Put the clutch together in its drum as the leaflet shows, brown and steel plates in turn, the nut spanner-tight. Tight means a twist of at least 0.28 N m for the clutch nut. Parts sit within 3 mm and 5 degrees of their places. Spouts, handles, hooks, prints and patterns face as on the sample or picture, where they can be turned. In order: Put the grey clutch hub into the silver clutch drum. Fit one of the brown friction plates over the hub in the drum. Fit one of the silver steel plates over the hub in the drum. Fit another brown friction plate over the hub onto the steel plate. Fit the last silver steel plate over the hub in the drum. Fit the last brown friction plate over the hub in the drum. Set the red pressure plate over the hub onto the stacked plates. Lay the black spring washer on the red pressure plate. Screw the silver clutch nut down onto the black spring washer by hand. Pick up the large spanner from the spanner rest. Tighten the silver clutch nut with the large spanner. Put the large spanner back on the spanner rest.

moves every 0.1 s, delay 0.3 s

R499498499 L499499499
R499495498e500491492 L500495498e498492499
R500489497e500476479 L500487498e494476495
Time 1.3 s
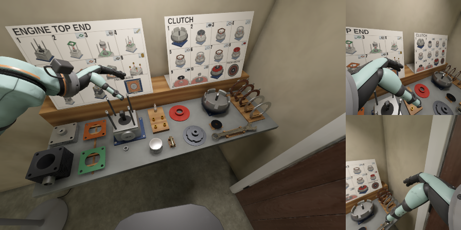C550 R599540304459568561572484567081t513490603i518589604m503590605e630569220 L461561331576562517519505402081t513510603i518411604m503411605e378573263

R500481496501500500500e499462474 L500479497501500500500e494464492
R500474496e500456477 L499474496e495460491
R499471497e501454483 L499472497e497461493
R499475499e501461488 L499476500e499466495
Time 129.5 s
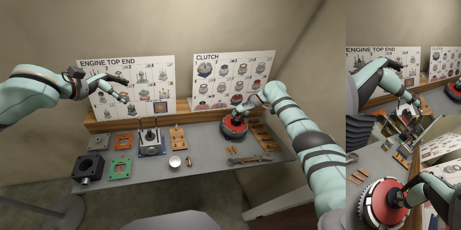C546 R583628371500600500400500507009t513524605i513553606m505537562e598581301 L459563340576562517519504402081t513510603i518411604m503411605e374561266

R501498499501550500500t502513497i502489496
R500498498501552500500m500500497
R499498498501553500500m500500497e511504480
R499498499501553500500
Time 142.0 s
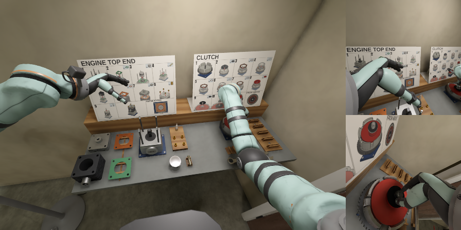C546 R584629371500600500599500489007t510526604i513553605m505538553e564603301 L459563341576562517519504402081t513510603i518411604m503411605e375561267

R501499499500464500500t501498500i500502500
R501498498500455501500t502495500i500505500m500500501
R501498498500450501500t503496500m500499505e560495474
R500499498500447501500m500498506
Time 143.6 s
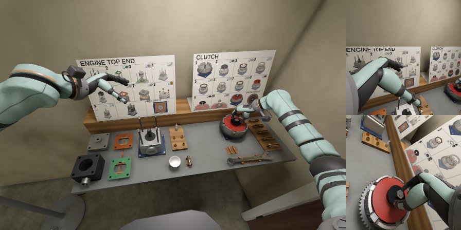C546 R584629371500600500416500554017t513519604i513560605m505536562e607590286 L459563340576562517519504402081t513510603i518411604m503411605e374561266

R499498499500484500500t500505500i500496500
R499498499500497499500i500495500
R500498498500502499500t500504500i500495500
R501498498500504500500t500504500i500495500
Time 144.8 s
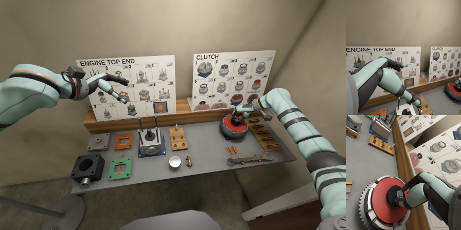C546 R583629371501600499415501553007t513525604i513553605m506536561e605589288 L459563340576562517519504402081t513510603i518411604m503411605e374561266

R499499499501553501500t502508498m500500497
R500499499500553500500e481517507
R500498499500553499500
R500498500500553499500m500500498
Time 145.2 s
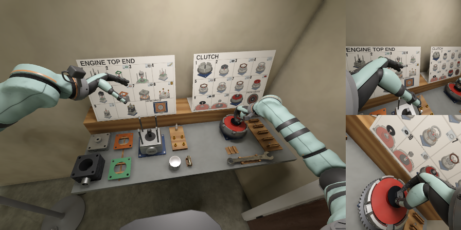C546 R583629371500600499490501599007t512526604i514553605m506537558e610593279 L459563340576562517519504402081t513510603i518411604m503411605e374561266

R500499500500553499500
R500498499500553499500t503510497i500494498m500500498
R499498499500552499500
R499499500499548499500
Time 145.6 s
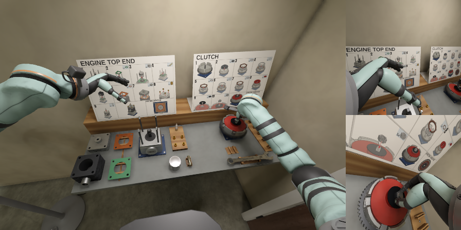C546 R584629371499600500565501576007t512524604i514551604m506537555e599600284 L459563340576562517519504402081t513510603i518411604m503411605e374561267

R499499499499540499500t504512497m500501499
R499499499499531498500t505512497i501495499
R499499499499517499500e475491513
hold
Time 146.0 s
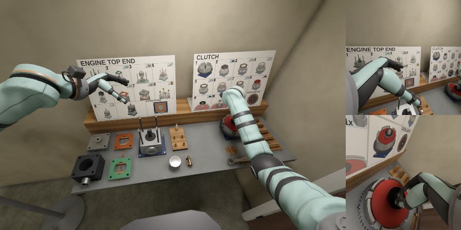C546 R584629371499600501599501511008t511524604i513551604m506537554e575605295 L459563340576562517519504402081t513510603i518411604m503411605e375561266

Rt504510497i501493498
hold
Rt502507498i500495498
R500499500499498500500t500503500i500498500
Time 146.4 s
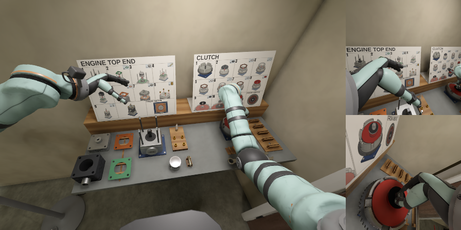C546 R584629371500600501599500489007t513525604i513552605m506538553e564603300 L459563340576562517519504402081t513510603i518411604m503411605e375561266

R500499500499495500500t500499500i500501500
R501499499499485500500t500499500i500501500e508507492
R501499499500474500500t500498500i500502500
R501498499500464501500t500498500i500503500
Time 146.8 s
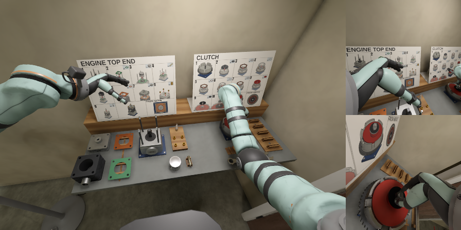C546 R584629371500600500599500490008t513525604i513553605m506538553e564603300 L459563340576562517519504402081t513510603i518411604m503411605e375561266

R501498499500455501500t500497500i500503500
R501499498500450500500t500497500e560496474
R500500498499447500500
R500500499499446501500
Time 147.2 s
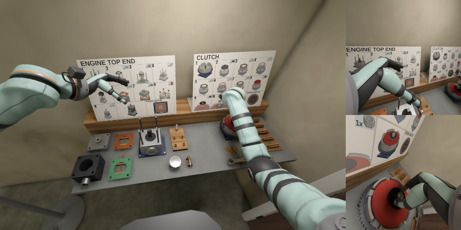C546 R584629371500600500597500526012t513522604i513555605m506538553e573607293 L459563340576562517519504402081t513510603i518411604m503411605e375561266

R500499499499446501500i500501500m500499502
R500499499500447501500
R500499499500447502500
R501498499500447501500m500500501
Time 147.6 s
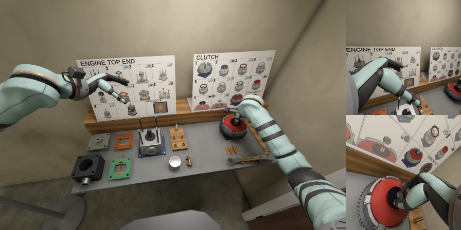C546 R583629371501600500550500587015t513520604i513557605m506538553e597603283 L459563340576562517519504402081t513510603i518411604m503411605e374561266

R501498499500447501500e504487510
R501498500500447501500m500500501
R500498500500447501500
R499498500500449501500i501501501m500500501
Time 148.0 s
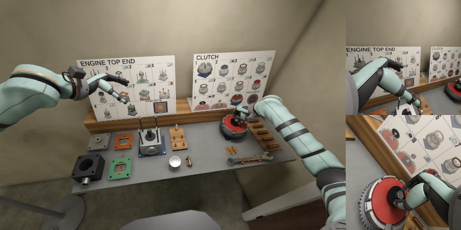C546 R583629371501600500462501593015t513520604i513558605m506537555e609594279 L459563341576562517519504402081t513510603i518411604m503411605e374561267

R499498499500452501500m500500501
R498498499500460500500i500501500
R499498498500469499500t500503500i500498500m500500506
R500498498500484499500t500505500i499495500
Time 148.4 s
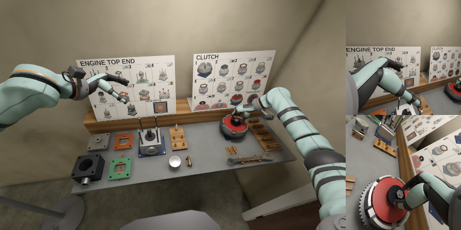C546 R583629371500600500411500546015t513519604i513558605m506537556e604588290 L459563340576562517519504402081t513510603i518411604m503411605e374561266

Ri500496500
R500498498500501500500t500504500i500495500
R500498498500505500500t500504500i500496500
R500498499500514500500i500499500
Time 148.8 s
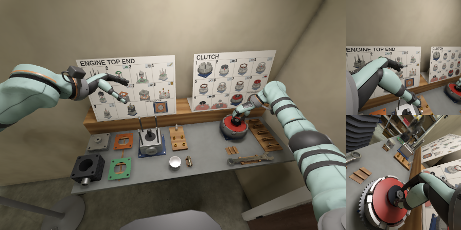C546 R584629371500600500400500502011t513522604i513556606m506536561e596582301 L459563340576562517519504402081t513510603i518411604m503411605e374561266

R500499499500525500500t500504500
R500499499500536499500t500503499i501494498
R500499498500544500500t501507498i501490497m500500498e521519465
R501499498501549500500t502510496i502486496m500500497
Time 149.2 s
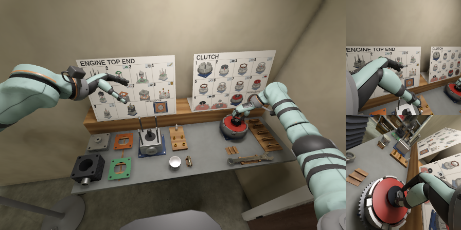C546 R583629371500600500401500517008t513525605i513555606m506537562e598583299 L459563340576562517519504402081t513510603i518411604m503411605e374561266

R501499499501552500500
R500499499501552500500t502510497i502488496m500500497e509509479
R500499499501552500500m500500497
R500499499501552500500i501489497
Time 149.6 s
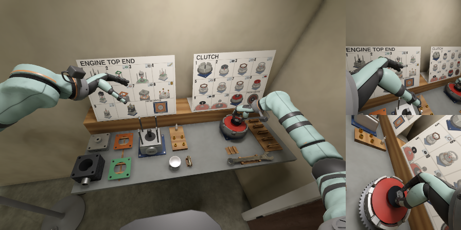C546 R584629371501600499435501576006t512526604i513553605m506537560e608590285 L459563340576562517519504402081t513510603i518411604m503411605e374561266

R500499499500553500500m500500497e481517506
R500499499500553500500
R500499499500553499500
R500499499500553499500m500500498
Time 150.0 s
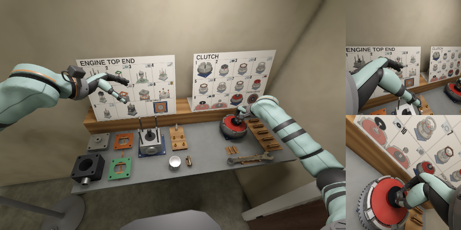C546 R583629371500600499508501600007t512525604i513552605m506537557e609594279 L459563340576562517519504402081t513510603i518411604m503411605e374561266

R500499499500553499500
R500499499500551499500
R499499499499547499500t503512497i501492498m500501499
R499499499499540499500
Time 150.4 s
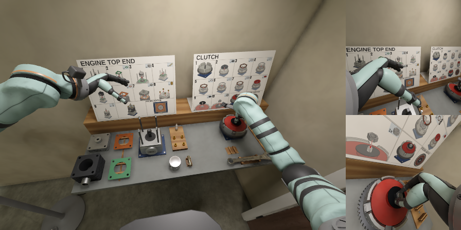C546 R584629371499600500571501571007t512524604i513551605m506537555e594603286 L459563341576562517519504402081t513510603i518411604m503411605e374561267

R499499499499531498500t504513496
R499499499499517498500
hold
hold
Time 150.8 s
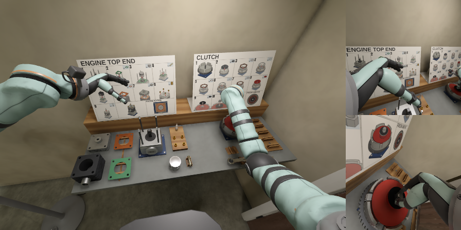C546 R584629371499600501600501503008t511524604i513551605m506538553e571605297 L459563340576562517519504402081t513510603i518411604m503411605e375561266

R501499499500499500500t503509498i501493498
R501499500500496501500t501503499i500498499
R501499500500487501500t500499500i500501500
R501499500499477500500t500499500i500501500
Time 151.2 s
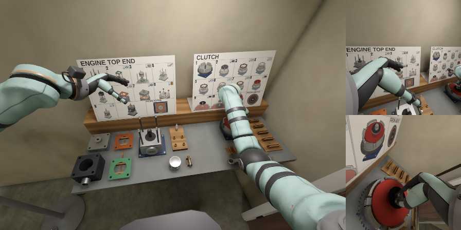C546 R584629370501600500600499493008t512525604i513552606m506538553e566604299 L459563340576562517519504402081t513510603i518411604m503411605e375561266

R501499500499468500500t500498500i500502500
R500499499500461500500t500498500i500503500
R500499498500456500500t500495500i500508500m500500501e554494477
R501499498499454501500t501495500m500501503
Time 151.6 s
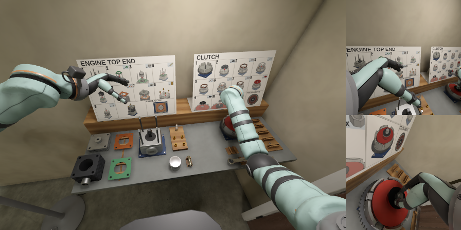C546 R584629371500600500598500518010t512523604i513553606m506538553e571605296 L459563340576562517519504402081t513510603i518411604m503411605e375561266

R501499498499455501500t501495500i500504500m500498506
R500498499500457501500t501498500m499498506
R500498499500464500500t500501500m499499506
R500498499500472500500t500505500i500496500
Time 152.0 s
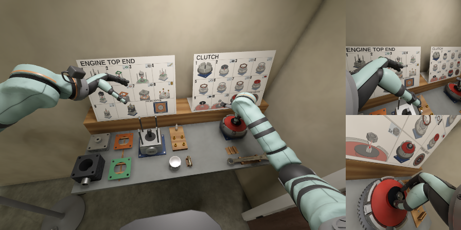C546 R584629371501600500567500575018t512518604i513559606m506538555e593604287 L459563340576562517519504402081t513510603i518411604m503411605e374561266

R500499499500485501500t500506500i500494500
R500499499500497501500t500505500i500494500
R500498499t500505500i500494500m500500501
R500498499500504500500t500504500i500493500
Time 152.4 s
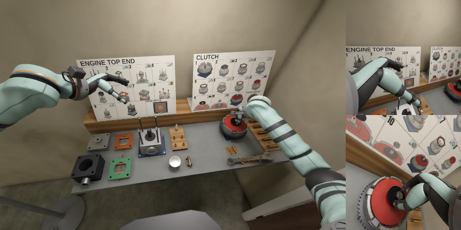C546 R583629371501600500524500597016t512519604i513559606m505536561e605598280 L459563340576562517519504402081t513510603i518411604m503411605e374561266

R500499499500512500500t500502500i500493500
R500499499500520500500i500497499
R500499499500528500500t501506499i501494498m500500499
R500499499500534500500t501510497i502490496m500500497
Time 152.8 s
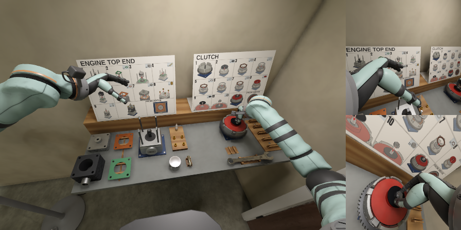C546 R584629371500600500528500596009t513523605i513552606m505537562e605598280 L459563340576562517519504402081t513510603i518411604m503411605e374561266

R499499499500538500500t502512496i502489496
R499498499500540499500m500500497
R499498499500540499500t503513497i502489497m500500497
R499498499500538499500e457502522
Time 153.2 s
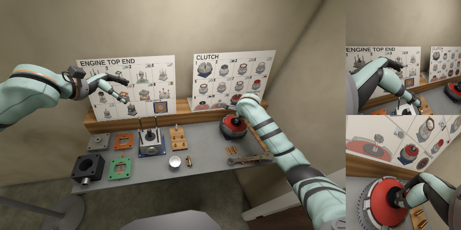C546 R584629371499600500568500574008t512523605i513550605m505537561e597602284 L459563340576562517519504402081t513510603i518411604m503411605e374561266

R499498499499531499500m500500497
R499499499499524500500
R499499499500514500500
Rt505513497m500500498
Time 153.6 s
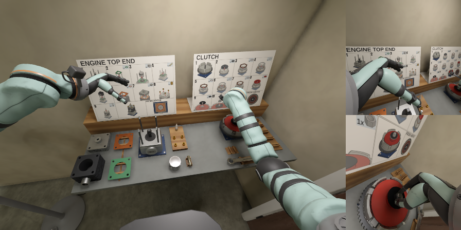C546 R584629371500600500595500530008t511524604i514550606m505537558e578606293 L459563340576562517519504402081t513510603i518411604m503411605e374561266

hold
hold
Rt505510497i500491497m500500499
Rt504501500i499503500m500497506
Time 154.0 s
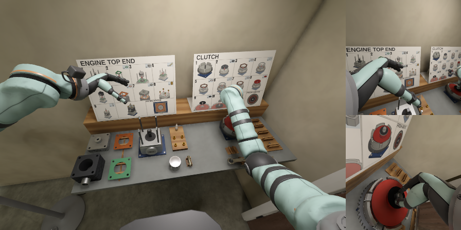C546 R584629370500600500600500507007t511524605i514551606m505537556e570605297 L459563340576562517519504402081t513510603i518411604m503411605e374561266

Rt502487502i501520502m499505531
Rt500473501i505533500m498534549
Rt499468498i505529499m499548543
Ri505520497m501548522
